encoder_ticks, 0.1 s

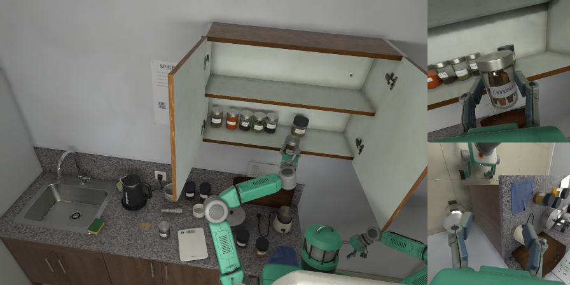R joints 148 58 19 120 -39 -47 35, 400 -305 1055, -2 54 -84, 27 81 52, 91. L joints 150 27 80 95 62 61 74, 544 97 1624, 99 -17 0, -17 -99 0, 58. Torso joints 381. Base. Camera -565 404 2448, 80 5 -60, 11 -99 6
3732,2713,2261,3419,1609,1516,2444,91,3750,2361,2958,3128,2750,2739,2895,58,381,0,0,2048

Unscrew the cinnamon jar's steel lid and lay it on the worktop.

3726,2729,2260,3413,1627,1520,2450,90,3756,2386,2971,3225,2728,2781,2955,47,382,0,0,2048
